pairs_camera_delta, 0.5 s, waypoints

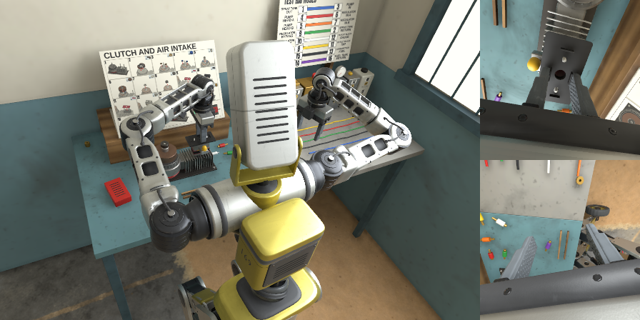R 242 -102 1196, -10 72 69, 69 55 -47, 70. L -142 -89 1228, -10 72 69, -44 -65 62, 29. Base. Camera 1696, 10 -72 -68

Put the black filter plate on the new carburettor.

R: position x=+0 y=-1 z=+1 | L: position x=+0 y=+3 z=+2 rotation rx=+0.3 ry=+0.1 rz=+0.3 grip=-29 | base forward=+0 left=+0 turn_left=+0.0
